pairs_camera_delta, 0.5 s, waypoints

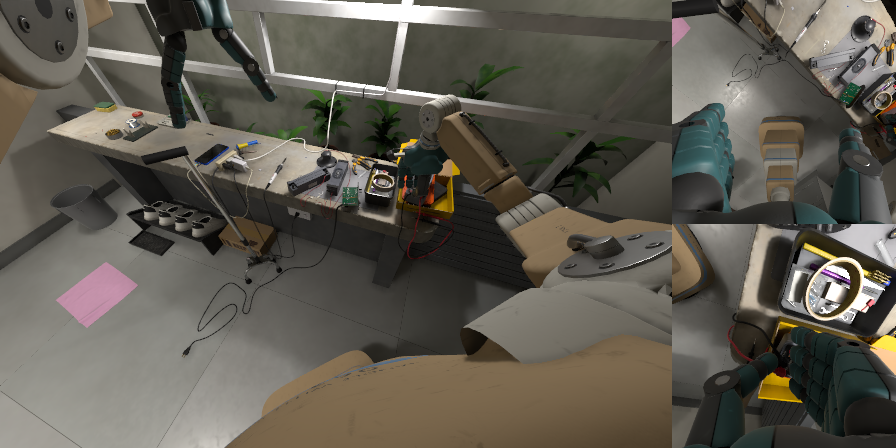R 275 -130 778, 7 54 84, 0 -84 54, 17, tips 0 -23 180, 43 20 183, 14 20 183, -14 20 183, -43 20 183. L -238 -267 474, 0 62 78, 91 -33 26, 156, tips 0 97 180, 43 -93 183, 14 -93 183, -14 -93 183, -43 -93 183. Camera 635, 0 -63 -78

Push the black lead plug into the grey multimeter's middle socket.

R: position x=+4 y=+4 z=+1 rotation rx=-0.3 ry=-2.0 rz=-2.5 grip=+2 thumb thumb_x=+0 thumb_y=-2 thumb_z=+0 index index_x=+0 index_y=+1 index_z=+0 middle middle_x=+0 middle_y=+1 middle_z=+0 ring ring_x=+0 ring_y=+1 ring_z=+0 little little_x=+0 little_y=+1 little_z=+0 | L: position x=+0 y=+3 z=-4 rotation rx=-0.3 ry=+0.0 rz=+0.0
